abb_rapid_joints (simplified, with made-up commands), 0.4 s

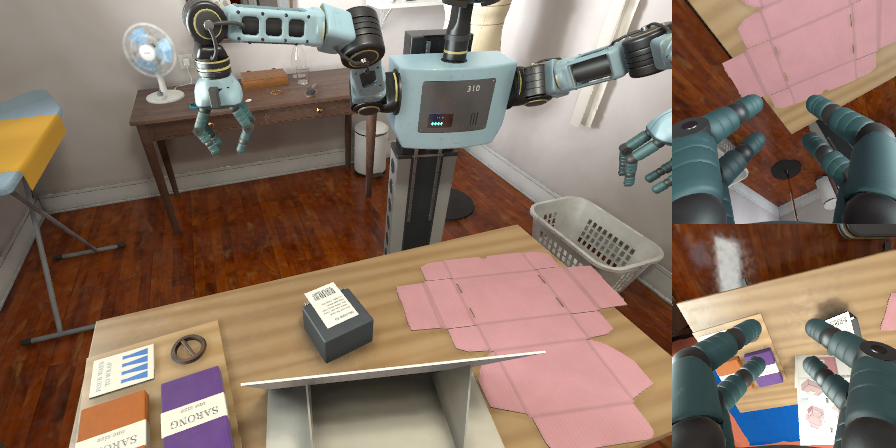R joints 133 5 97 66 47 98 18, 388 -566 1184, 0 0 -100, 0 100 0, 34, tips 19 -25 131, 19 25 131, -19 25 131, -19 -25 131. L joints 126 30 -118 61 130 -100 99, 539 213 1138, -11 -13 -98, -31 -94 16, 34, tips 19 25 131, 19 -25 131, -19 -25 131, -19 25 131. Torso joints 678. Base. Camera 1134 -413 1520, -80 6 -60, 9 100 -2
T_ROB_R: MoveAbsJ [132.5,5.1,96.9,66.3,47.0,97.8,18.2], v10, fine, tool0;
T_ROB_R: g_MoveTo 33.9;
T_ROB_R: Set_thumb [18.6,-25.4,130.5];
T_ROB_R: Set_index [18.6,24.7,131.1];
T_ROB_R: Set_middle [-18.6,24.7,131.1];
T_ROB_R: Set_ring [-18.6,-24.7,131.1];
T_ROB_L: MoveAbsJ [125.8,30.1,-117.9,61.3,130.2,-100.0,98.6], v10, fine, tool0;
T_ROB_L: g_MoveTo 33.6;
T_ROB_L: Set_thumb [18.6,25.2,131.3];
T_ROB_L: Set_index [18.6,-24.6,131.2];
T_ROB_L: Set_middle [-18.6,-24.6,131.2];
T_ROB_L: Set_ring [-18.6,24.6,131.2];
Set_torso [677.5];
Set_base [0.0,0.0,0.0];

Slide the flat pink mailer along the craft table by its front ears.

T_ROB_R: MoveAbsJ [132.7,5.1,96.8,66.2,47.0,97.9,18.2], v10, fine, tool0;
T_ROB_R: g_MoveTo 34.4;
T_ROB_R: Set_thumb [18.6,-26.0,131.2];
T_ROB_R: Set_index [18.6,25.3,131.5];
T_ROB_R: Set_middle [-18.6,25.3,131.5];
T_ROB_R: Set_ring [-18.6,-25.3,131.5];
T_ROB_L: MoveAbsJ [103.5,40.4,-101.5,69.7,130.7,-92.9,65.9], v300, fine, tool0;
T_ROB_L: g_MoveTo 33.9;
T_ROB_L: Set_thumb [18.6,25.0,131.6];
T_ROB_L: Set_index [18.6,-25.5,131.4];
T_ROB_L: Set_middle [-18.6,-25.5,131.4];
T_ROB_L: Set_ring [-18.6,25.5,131.4];
Set_torso [676.1];
Set_base [0.0,0.1,0.0];
